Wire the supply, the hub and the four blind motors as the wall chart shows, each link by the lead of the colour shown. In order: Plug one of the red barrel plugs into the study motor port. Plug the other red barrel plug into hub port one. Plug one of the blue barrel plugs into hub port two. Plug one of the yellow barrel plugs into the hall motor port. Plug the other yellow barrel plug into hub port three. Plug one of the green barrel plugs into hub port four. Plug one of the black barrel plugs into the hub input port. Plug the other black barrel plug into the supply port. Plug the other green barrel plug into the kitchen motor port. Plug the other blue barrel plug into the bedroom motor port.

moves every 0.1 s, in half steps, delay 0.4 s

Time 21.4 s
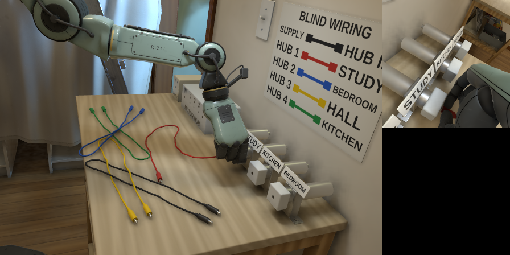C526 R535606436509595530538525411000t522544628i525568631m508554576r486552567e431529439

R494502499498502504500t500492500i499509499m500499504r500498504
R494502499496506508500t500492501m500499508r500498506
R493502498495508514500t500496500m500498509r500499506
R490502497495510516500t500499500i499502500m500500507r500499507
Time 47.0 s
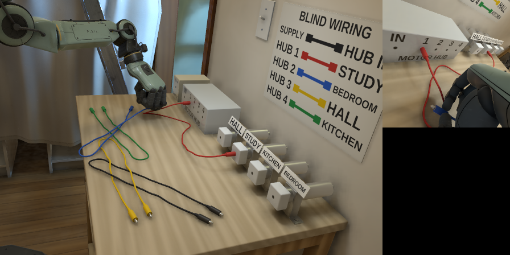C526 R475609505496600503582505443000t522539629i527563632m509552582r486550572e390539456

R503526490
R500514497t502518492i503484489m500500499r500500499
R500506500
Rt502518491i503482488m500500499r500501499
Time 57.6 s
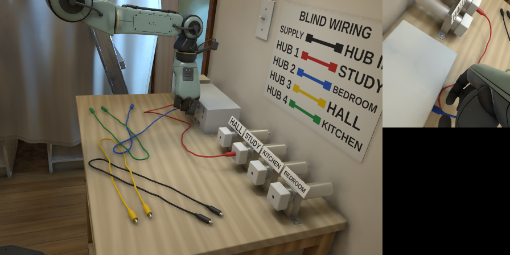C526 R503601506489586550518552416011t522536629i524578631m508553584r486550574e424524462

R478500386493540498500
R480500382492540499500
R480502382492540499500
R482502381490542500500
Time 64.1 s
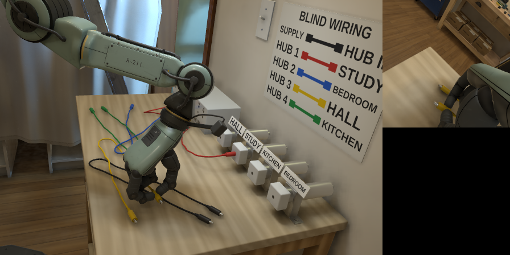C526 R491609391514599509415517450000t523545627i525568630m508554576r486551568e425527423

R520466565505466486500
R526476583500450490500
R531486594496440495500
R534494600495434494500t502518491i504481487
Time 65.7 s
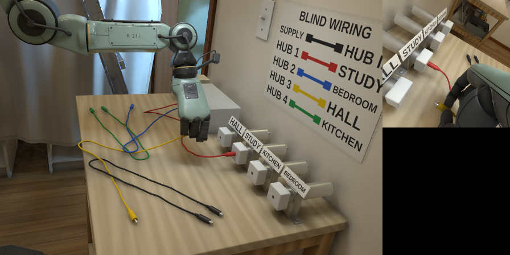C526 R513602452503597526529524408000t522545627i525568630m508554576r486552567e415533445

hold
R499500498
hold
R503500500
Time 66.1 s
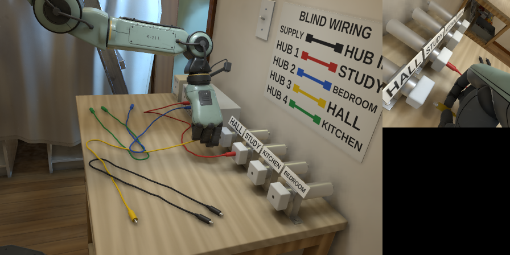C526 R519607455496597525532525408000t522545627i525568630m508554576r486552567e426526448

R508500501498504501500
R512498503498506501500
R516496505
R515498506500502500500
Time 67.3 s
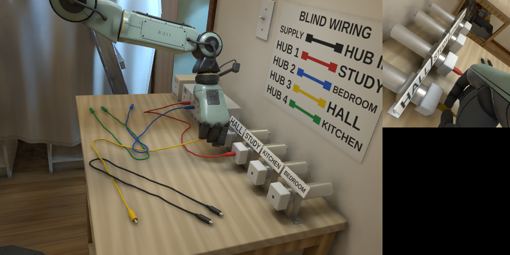C526 R524606457496597524528525407000t522545627i525568630m508554576r486552567e434519450

R505498504
R501498502
hold
hold
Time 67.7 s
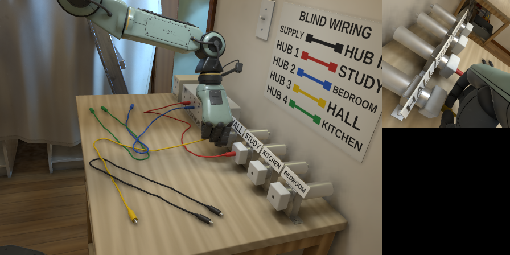C526 R526606457496597524527525407000t520545627i525568630m508554576r486552567e437517451

R502500503t503515492i503485491
R501500502t501506497i501494497
Rt500499500i501500500
R501502502
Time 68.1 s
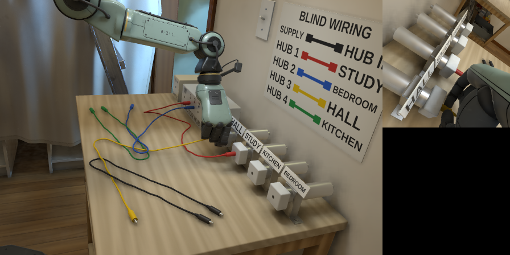C526 R526606457496597524528525407000t521545627i525568630m508554576r486552567e435518451

R500502500t500499500i500501500
R500500500
R499494498t500498500i499502500
R495486496t501493500i499507499m500499503r500499503
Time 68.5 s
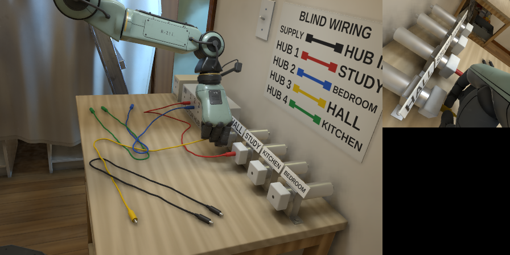C526 R526606457496597524528525407000t521544628i525569631m508554576r486552567e435518451

R483480491500502497500i499507499m500499508r500499506
R473476485502502493500t501495501i499504500m500498509r500499506
R458476474504506492500m500500507r500499506
R445478461501516492500m500500505r500499505
R436484446501526494500r500498505
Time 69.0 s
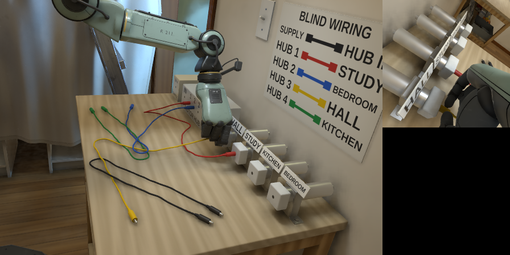C526 R525605457496597524528525407003t521541628i524573630m508554577r486552568e434519450

R431492426502540499500m500500502
R431498409500552503500r500499502
R432502401499558506500m500500501
R431502396500560507500
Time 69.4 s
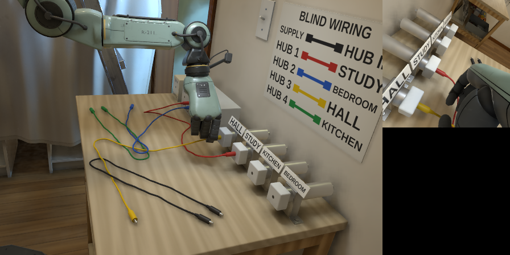C526 R517600451504597526524524406010t522536628i523577630m508552587r486550576e420530446

R431502396502558509500
R430502398502558509500
R432502398502560506500
R434504400502560506500
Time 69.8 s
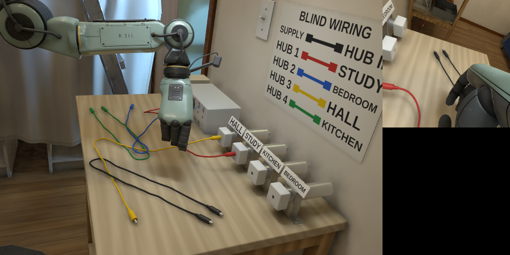C526 R502598433513596523489525404010t522536628i523577630m508552589r486548579e409536439

R437508404502556509500
R445516418498548511500
R463532445492534513500
R481542469489520516500
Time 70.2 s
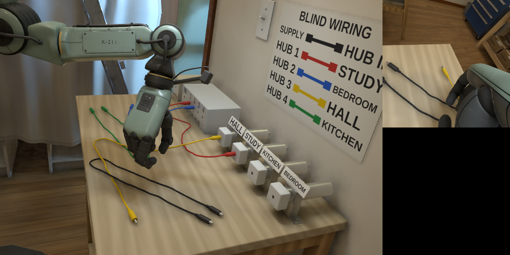C526 R488598410518596519447526419010t522536628i523577630m508552589r486548580e404538432

R493540488491508514500
R500526497493502510500
R500512500
hold
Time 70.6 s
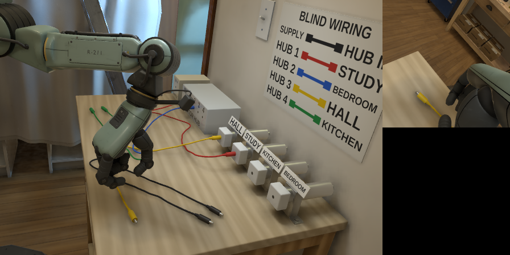C526 R476603393517598512421521442010t522536628i523577630m508552589r486548580e405537427

R497500500
hold
R503502498498502501500
R509508486497508502500
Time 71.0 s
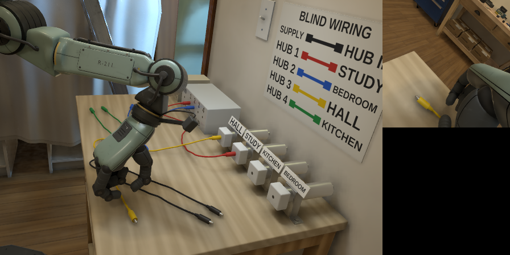C526 R475609391510599507418512445010t522536628i523577630m508552589r486548580e410535426

R515514476496516505500
R519520473498520507500
R519522473496518508500
R513524480496512508500
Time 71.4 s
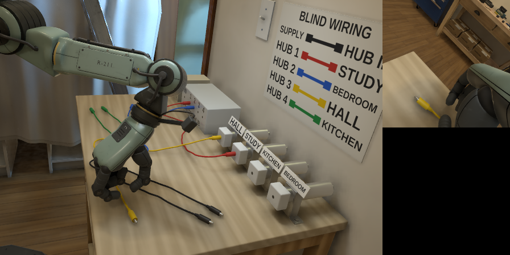C526 R475609390510599506417512445010t522536628i523577630m508552589r486548580e410535426

R505524494496504508500
R500520500496500505500
R500512503497500502500
R498506501
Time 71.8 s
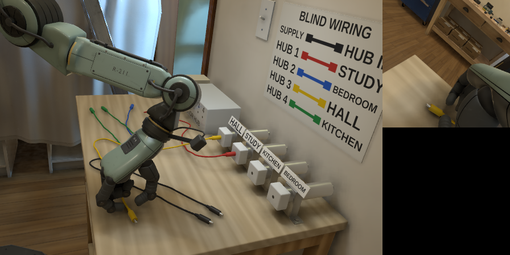C526 R479613385505600503410506456010t522536628i523577630m508552589r486548580e422528421

hold
R500504500501500502500
hold
Ri500501502
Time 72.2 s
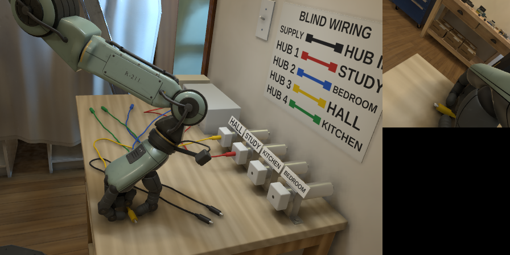C526 R479618384501600500409501458010t522536628i524576630m508552589r486548580e430523420

Rt501501500
Rt500504500i500497501
Rt500505500i500496501
Ri500496501
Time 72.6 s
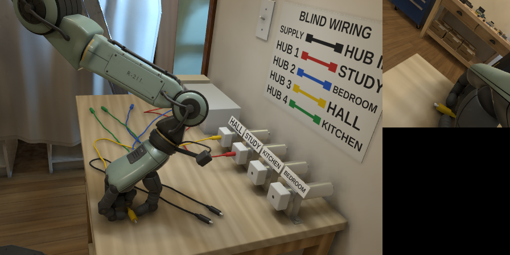C526 R479618384500600500409500458009t522536628i524576630m508552589r486548580e431522419

Ri500496501
Ri500496501
Rt500502500i500496501
Rt500503500i500496501
Rt500501499i500499499
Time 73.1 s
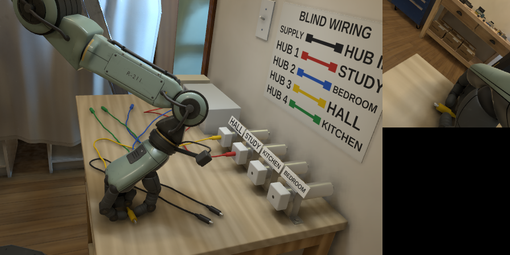C526 R479618383500600500409500458003t522540628i524573630m508552589r486548580e431522419

Rt502509495i502492495m500500497r500500498
R501506502500498500500t502517491i503485491m500500496r500500496
Rt503519489i504483490m500500496
Rt502519490i502482490m500500496r500500496
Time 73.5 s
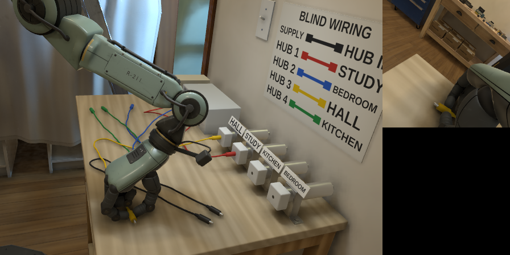C526 R479617383500600500409500458000t522542629i524569630m508552589r486548580e431522419

R498498501502500499500t503518491m500500496r500500497
R498492501502500496500m500500496r500501497
R497480500504500492500m500500496r500501497
R497468500504500489500i503481488m500500496r500501497
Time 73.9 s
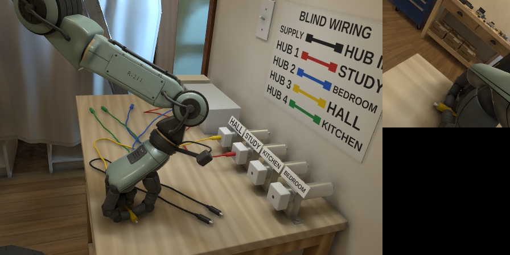C526 R479618384500600499410500457000t522545626i525568629m508552585r486548576e431522420

R497466500504500489500
R500472500506500491500m500501497r500501497
R500484500504500495500
hold
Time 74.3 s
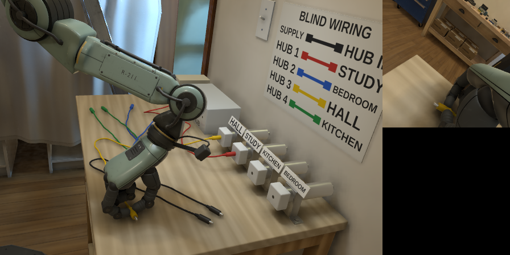C526 R479615384504600502410504458000t522545627i526568630m508552579r486549571e426525420

Rm500501499r500501499
hold
hold
R500490507502500496500
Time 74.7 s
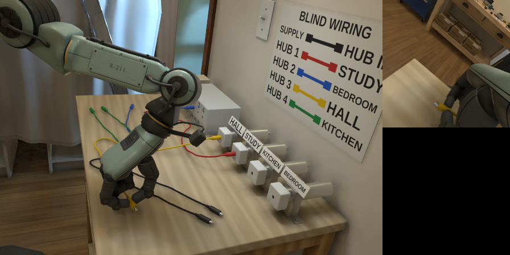C526 R479610384510599504410510458000t522545627i525568630m508553576r486551568e419530421

R502480519504498492500
R503470538506492488500
R505464556506486485500
R509468581506476485500
R512480602508466487500
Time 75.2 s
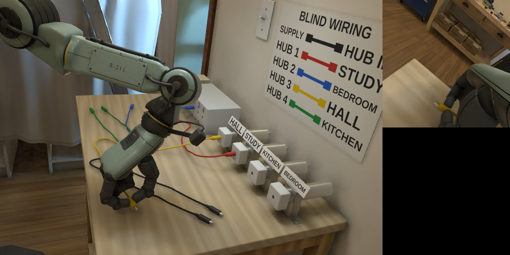C526 R479609384511599505410512458000t522545627i525568630m508554575r486551567e418530421

R513492613507460490500
R516498616508456491500
R517498618508456491500
R516498621508456491500
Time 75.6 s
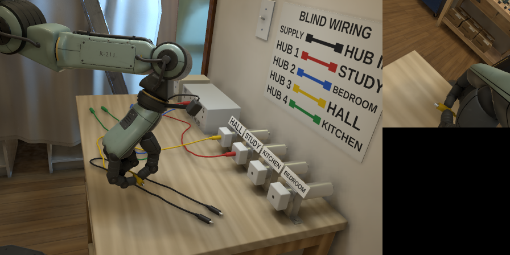C526 R481602397520597511417523449000t522545627i525568630m508554575r486551567e409535427

R516500621510456493500
R518498619511456492500
R518496619512454493500
R518498619512454496500
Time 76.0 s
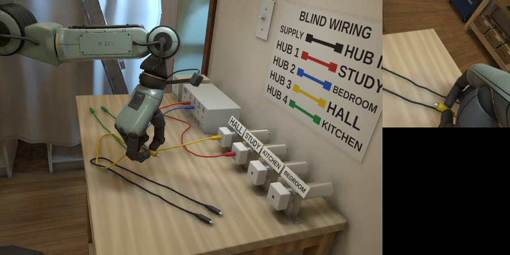C526 R485600423522595522439531427000t522545627i525568630m508554575r486551567e402538435

R521498620512456496500t504517491i504481487
R521498620514456495500
R521498620512456496500
R521498617513456498500
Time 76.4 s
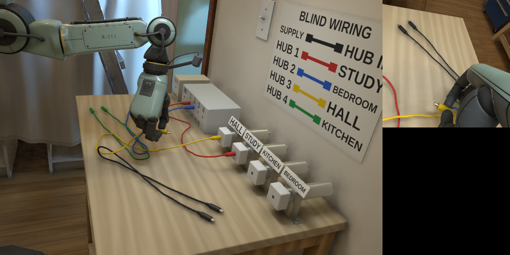C526 R488600450517592535469539413000t522545627i525568630m508554575r486551567e400539441

R526506601511462502500
R533514583508470507500
R538522557504478509500
R540528530502486509500
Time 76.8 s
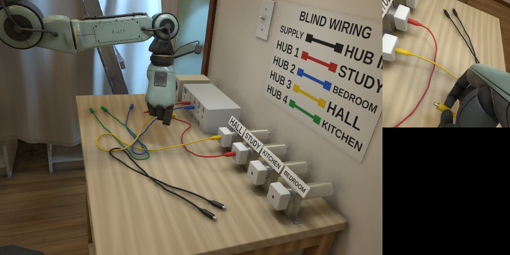C526 R492599477506589546500546411000t522545627i525568630m508554575r486551567e404537447

R537526515499492508500
R526518508498496507500
R515510503500498503500
hold
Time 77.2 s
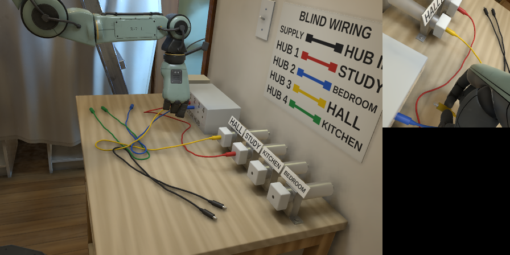C526 R498602495490586550519551416000t522545627i525568630m508554575r486551567e416530456

R500500500500500500500
hold
hold
R508498501500500497500
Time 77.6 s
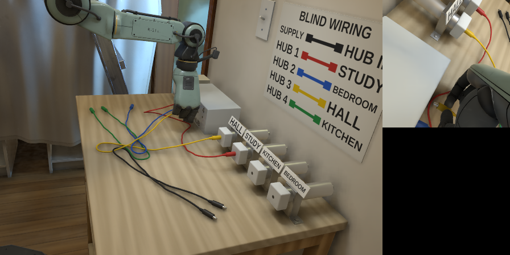C526 R503607498483585549520552417000t522545627i525568630m508554575r486551567e426523460

R515498503502500493500
R516498505502500493500
R515498503501500494500
R514498505
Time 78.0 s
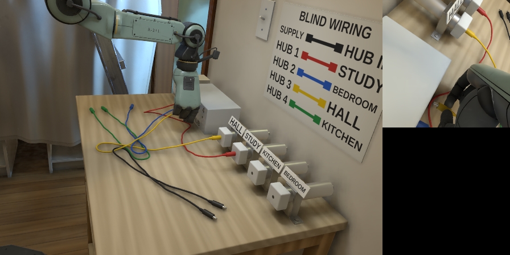C526 R503607498483585549520552417000t522545627i525568630m508554575r486551567e426523460

R512498506
R514496509
R518494511
R522494513t504516492i505480486
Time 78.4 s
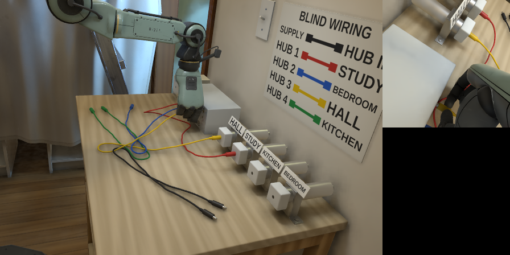C526 R507606499487585550522552418000t522545627i525568630m508554575r486551567e427522460

R525494516
R524494512
R516496508t503518490i504481488
R509496506
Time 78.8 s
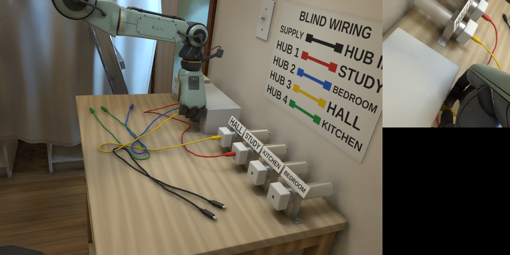C526 R509606500487586550522552417000t522545627i525568630m508554575r486551567e430520461

R504496502
R504498502
hold
hold
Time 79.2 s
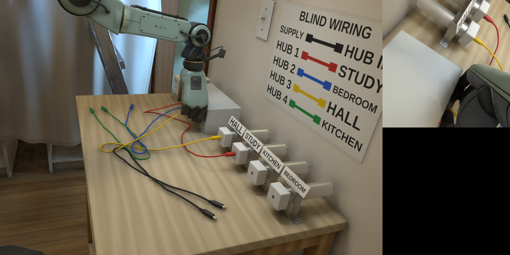C526 R510606500487586550522552417000t520545627i525568630m508554575r486551567e432518462

R504498502500498500500t502509496i502490495
Rt499500500i500499500
Rt500499500i499500500
R501500502i500500499
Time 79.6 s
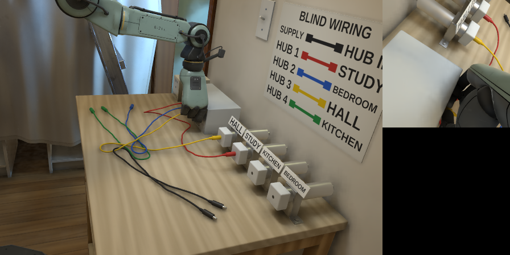C526 R510606500487586550522552417000t521545627i525568630m508554575r486551567e431519462

Rt500499499i500500499
Rt500499499i500501499
R500496497t501495500i500505500m500500501r500500501
R498488494t501493501i499508500m500499506r500498506
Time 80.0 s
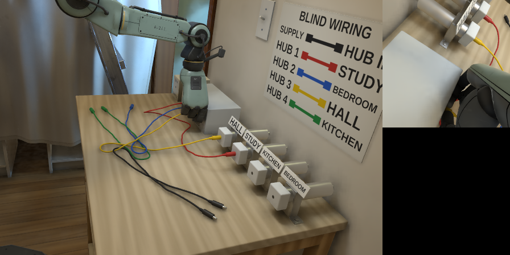C526 R510606500487586550523552418000t520544628i524569631m508554575r486551567e431519462

R488480487502502496500t502495501i499506500m500499507r500497508
R474476482502504493500t501498501i499502500m500500507r500498508
R457476483502498493500m500500507r500499506
R445478487501490492500m500499506
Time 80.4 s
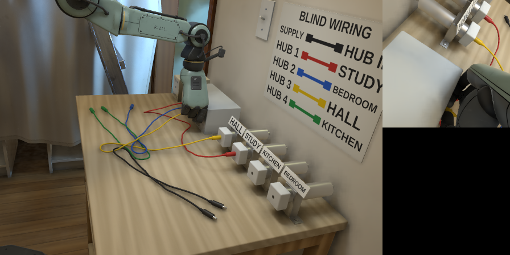C526 R510606500487586550523552418002t520541627i524571630m508554575r486551568e431519461

R436486491497476492500m500499504r500500502
R430492501495456496500m500500502
R429496509493440498500
R428500515492430496500
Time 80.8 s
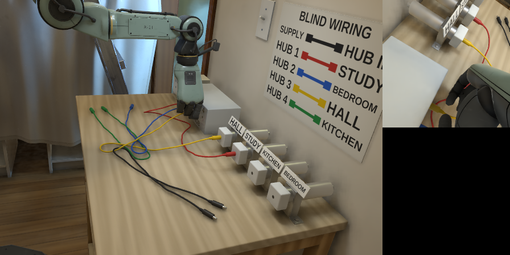C526 R505601497491585551524552418009t522537628i523577630m508553585r486548577e420527457

R427502516489426496500
R427500516491428494500
R427500516492428493500
R427502516492428493500
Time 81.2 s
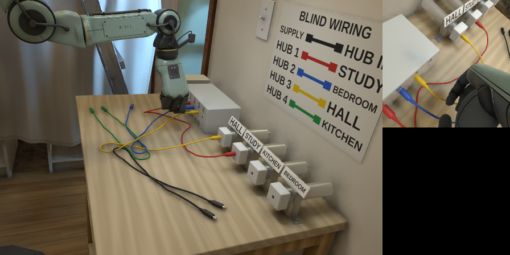C526 R490598496480588544550547428009t522536628i523577630m508553589r486548579e405536452

R427500516494428492500
R427500516497428492500
R428500517498428491500
R426502519500428490500
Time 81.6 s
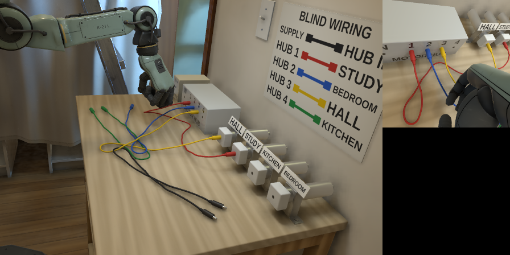C526 R473598499466592521584539463009t522536628i523577630m508553589r486548579e392540448

R428504515502432489500
R432510514503438490500
R447522510506450488500
R465538507511468484500
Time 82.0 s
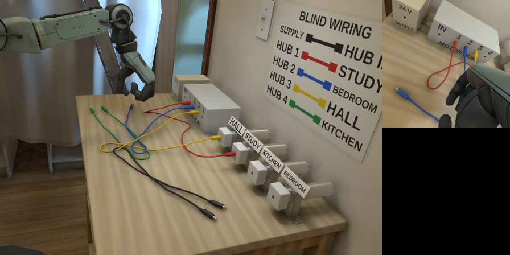C526 R457598501468595498594532513009t522536628i523577630m508553589r486548579e380543442

R481542502512486486500
R494536499510496490500
R499524498506500495500
R500510500
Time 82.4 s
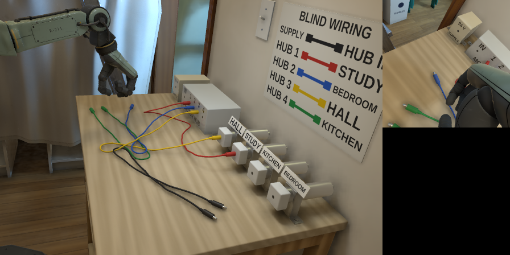C526 R443601504482597487580523555009t522536628i523577630m508553589r486548579e369543433

hold
hold
R491508512503504498500
R483516523505506494500
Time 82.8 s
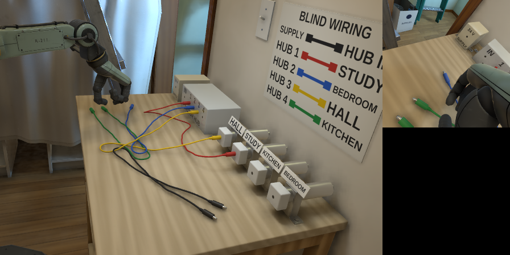C526 R441608504491599492578513562009t522536628i523577630m508553589r486548579e363543428

R476524528507506492500
R476526528507506490500
R487524520507504490500
R503518510508502491500
